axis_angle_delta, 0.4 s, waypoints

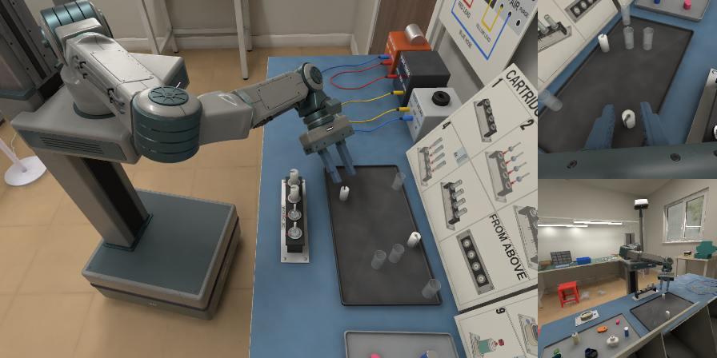R 648 -57 79, 52 -55 -65, -72 -69 0, 30. Base. Camera 617 -579 652, -17 63 -76, 97 22 -4

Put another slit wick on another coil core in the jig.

position: 0.6 -0.6 -4.6; rotation: -0.50 -0.31 0.81 0.3
base: 0.0 0.0 0.0
